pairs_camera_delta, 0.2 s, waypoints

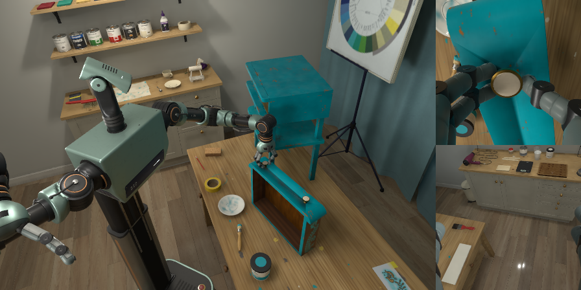R -329 231 501, 54 80 -27, -82 43 -37, 126, tips 0 -75 146, 12 74 147, -12 74 147. L 235 89 1460, 8 78 62, 96 -23 16, 22, tips 0 20 145, 12 -20 146, -12 -18 146. Camera 1324, -9 -78 -62

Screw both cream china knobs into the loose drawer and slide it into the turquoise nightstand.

R: position x=-1 y=+0 z=+0 rotation rx=+0.0 ry=+0.1 rz=-0.1 index index_x=+0 index_y=+0 index_z=+0 middle middle_x=+0 middle_y=+0 middle_z=+0 | L: position x=-1 y=-1 z=-1 rotation rx=+0.2 ry=+1.7 rz=+1.4 grip=-15 thumb thumb_x=+0 thumb_y=-8 thumb_z=-3 index index_x=+0 index_y=+6 index_z=-2 middle middle_x=+0 middle_y=+2 middle_z=-1
